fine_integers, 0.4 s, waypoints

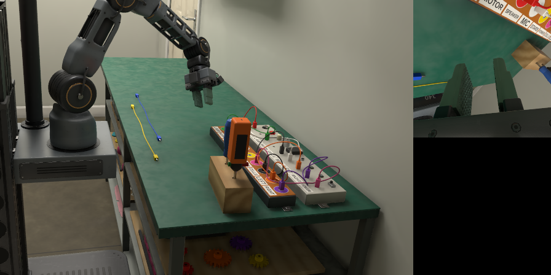R 478 32 133, 3 -58 -82, 67 -59 44, 28. Base. Camera 41 -1372 576, 29 89 -36, 96 -28 8
47790,3218,13337,23714,9262,-2574,2786,0,0,0

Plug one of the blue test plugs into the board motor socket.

40574,6237,11415,19967,13637,-5712,2786,-3,0,3
